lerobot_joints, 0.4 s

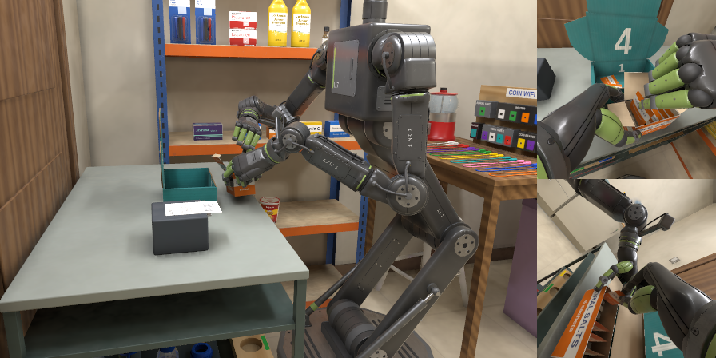R joints 21 43 -42 124 72 -43 -52, 374 -28 116, 40 40 -82, -8 91 40, 0, tips 16 40 124, 18 54 126, 6 44 64, -10 41 57, -21 41 52. L joints -2 13 -26 125 21 -65 48, 380 0 65, -2 -67 -75, -100 0 3, 54, tips 19 -11 124, 24 -81 126, 6 -80 125, -10 -43 56, -22 -42 51. Torso joints 423. Base. Camera 593 1127 372, -24 -94 -26, -97 24 2
{"right_j1.pos": 20.6, "right_j2.pos": 43.1, "right_j3.pos": -41.7, "right_j4.pos": 124.3, "right_j5.pos": 72.0, "right_j6.pos": -43.1, "right_j7.pos": -52.3, "right_grip.pos": 0, "right_thumb_x.pos": 15.6, "right_thumb_y.pos": 39.8, "right_thumb_z.pos": 124.3, "right_index_x.pos": 17.8, "right_index_y.pos": 54.3, "right_index_z.pos": 125.6, "right_middle_x.pos": 6.4, "right_middle_y.pos": 43.7, "right_middle_z.pos": 64.1, "right_ring_x.pos": -10.0, "right_ring_y.pos": 40.8, "right_ring_z.pos": 57.2, "right_little_x.pos": -21.4, "right_little_y.pos": 41.0, "right_little_z.pos": 51.6, "left_j1.pos": -1.9, "left_j2.pos": 12.7, "left_j3.pos": -25.7, "left_j4.pos": 124.7, "left_j5.pos": 20.7, "left_j6.pos": -65.4, "left_j7.pos": 47.6, "left_grip.pos": 56, "left_thumb_x.pos": 18.7, "left_thumb_y.pos": -11.2, "left_thumb_z.pos": 124.5, "left_index_x.pos": 23.5, "left_index_y.pos": -80.6, "left_index_z.pos": 125.7, "left_middle_x.pos": 5.7, "left_middle_y.pos": -79.7, "left_middle_z.pos": 125.1, "left_ring_x.pos": -9.8, "left_ring_y.pos": -42.5, "left_ring_z.pos": 56.0, "left_little_x.pos": -22.1, "left_little_y.pos": -42.2, "left_little_z.pos": 50.6, "t1.pos": 422.7, "forward.pos": 0.0, "left.pos": 0.0, "turn_left.pos": 0.0}

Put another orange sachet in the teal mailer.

{"right_j1.pos": 32.6, "right_j2.pos": 44.5, "right_j3.pos": -37.1, "right_j4.pos": 122.9, "right_j5.pos": 83.9, "right_j6.pos": -53.5, "right_j7.pos": -45.9, "right_grip.pos": 0, "right_thumb_x.pos": 17.0, "right_thumb_y.pos": 54.9, "right_thumb_z.pos": 118.5, "right_index_x.pos": 19.0, "right_index_y.pos": 40.5, "right_index_z.pos": 120.3, "right_middle_x.pos": 6.4, "right_middle_y.pos": 44.7, "right_middle_z.pos": 63.1, "right_ring_x.pos": -10.4, "right_ring_y.pos": 41.1, "right_ring_z.pos": 57.0, "right_little_x.pos": -21.4, "right_little_y.pos": 42.0, "right_little_z.pos": 50.6, "left_j1.pos": -1.9, "left_j2.pos": 12.7, "left_j3.pos": -25.7, "left_j4.pos": 124.6, "left_j5.pos": 20.6, "left_j6.pos": -65.5, "left_j7.pos": 47.7, "left_grip.pos": 41, "left_thumb_x.pos": 16.4, "left_thumb_y.pos": -30.5, "left_thumb_z.pos": 122.5, "left_index_x.pos": 23.7, "left_index_y.pos": -73.0, "left_index_z.pos": 124.7, "left_middle_x.pos": 4.9, "left_middle_y.pos": -71.7, "left_middle_z.pos": 123.1, "left_ring_x.pos": -9.9, "left_ring_y.pos": -42.3, "left_ring_z.pos": 56.3, "left_little_x.pos": -21.4, "left_little_y.pos": -41.4, "left_little_z.pos": 51.3, "t1.pos": 422.7, "forward.pos": 0.1, "left.pos": -0.1, "turn_left.pos": 0.0}
